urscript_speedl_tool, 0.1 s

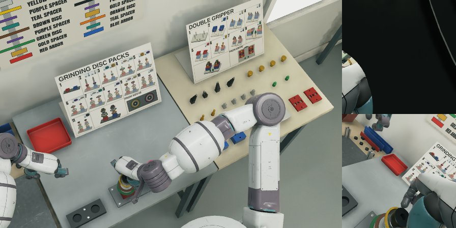R 4 1525 553, 3 100 2, -72 0 69, 27, tips 24 25 133, 25 91 135, 8 54 91. L -276 1462 526, 0 100 0, -99 0 -10, 29, tips 24 -24 133, 25 -92 135, 9 -54 92. Base. Camera 1676, 10 87 48, 99 -11 0

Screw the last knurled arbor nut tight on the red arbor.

speedl(in_tool([0.007, 0.010, -0.003, -0.03, -0.01, -1.48]), a=5) # right
rq_move(196) # right
set_thumb([0.000, 0.000, 0.000]) # right
set_index([0.000, 0.000, 0.000]) # right
set_middle([0.000, 0.000, 0.000]) # right
speedl(in_tool([0.000, 0.000, 0.000, 0.00, 0.00, 0.00]), a=5) # left
rq_move(193) # left
set_thumb([0.000, 0.000, 0.000]) # left
set_index([0.000, 0.000, 0.000]) # left
set_middle([0.000, 0.000, 0.000]) # left
set_base([0.000, 0.000, 0.00])
